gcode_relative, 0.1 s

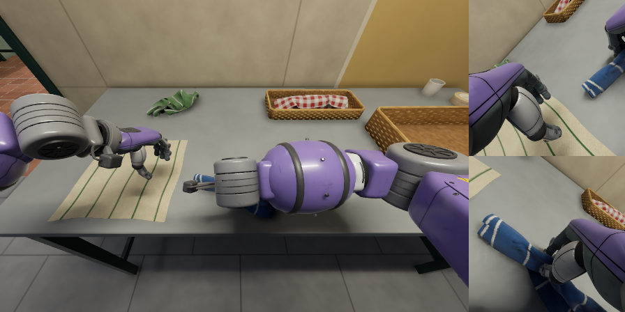R 440 -1 30, 1 0 -100, 99 -13 1, 0, tips 16 44 122, 22 57 126, 4 54 124, -12 50 121. L 461 196 104, 0 0 -100, -92 39 0, 49, tips 15 -15 125, 21 -79 125, 4 -79 125, -13 -80 122. Base. Head 0 49. Camera 179 0 460, 66 0 -75, 0 -100 0

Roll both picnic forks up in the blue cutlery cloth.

T1 G91 G1 X-1.6 Y0.1 Z-2.4 A0.1 B0.0 C0.8 S0.0
T1 M100 (middle) 0.2 -1.2 0.6
T2 G91 G1 X0.0 Y0.0 Z0.0 A0.0 B0.0 C0.0 S49.7
